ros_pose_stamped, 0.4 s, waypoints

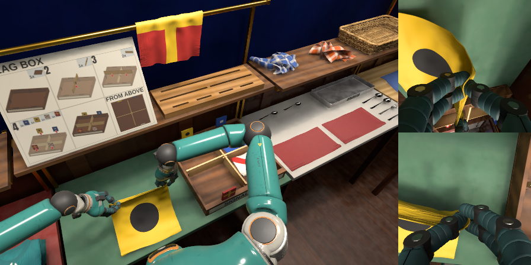R 472 -129 924, 22 1 -98, 17 -98 3, 0, tips 0 -5 146, 12 1 147, -12 7 147. L 475 79 925, 23 -51 -83, 96 -1 28, 0, tips 0 5 146, 12 -2 146, -12 -5 148. Base. Camera -85 40 1795, 61 -35 -71, -48 -88 2
right_pose: {position: {x: 0.4724, y: -0.1290, z: 0.9244}, orientation: {x: 0.990, y: 0.088, z: 0.111, w: 0.005}}
right_gripper: {position: 0.0000}
right_thumb: {thumb_x: 0.0000, thumb_y: -0.0050, thumb_z: 0.1465}
right_index: {index_x: 0.0115, index_y: 0.0015, index_z: 0.1467}
right_middle: {middle_x: -0.0115, middle_y: 0.0065, middle_z: 0.1473}
left_pose: {position: {x: 0.4751, y: 0.0794, z: 0.9254}, orientation: {x: 0.704, y: 0.647, z: -0.089, w: 0.278}}
left_gripper: {position: 0.0000}
left_thumb: {thumb_x: 0.0000, thumb_y: 0.0052, thumb_z: 0.1457}
left_index: {index_x: 0.0115, index_y: -0.0017, index_z: 0.1464}
left_middle: {middle_x: -0.0115, middle_y: -0.0052, middle_z: 0.1480}
base: {forward: 0.0000, left: 0.0000, turn_left: 0.000}

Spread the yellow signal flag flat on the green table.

right_pose: {position: {x: 0.5152, y: -0.1298, z: 0.8841}, orientation: {x: 0.995, y: 0.018, z: 0.100, w: 0.001}}
right_thumb: {thumb_x: 0.0000, thumb_y: 0.0066, thumb_z: 0.1410}
right_index: {index_x: 0.0115, index_y: -0.0060, index_z: 0.1432}
right_middle: {middle_x: -0.0115, middle_y: -0.0017, middle_z: 0.1439}
left_pose: {position: {x: 0.5188, y: 0.0815, z: 0.8863}, orientation: {x: 0.703, y: 0.658, z: -0.090, w: 0.253}}
left_thumb: {thumb_x: 0.0000, thumb_y: -0.0078, thumb_z: 0.1405}
left_index: {index_x: 0.0115, index_y: 0.0064, index_z: 0.1426}
left_middle: {middle_x: -0.0115, middle_y: 0.0068, middle_z: 0.1421}
base: {forward: 0.0000, left: 0.0002, turn_left: 0.000}
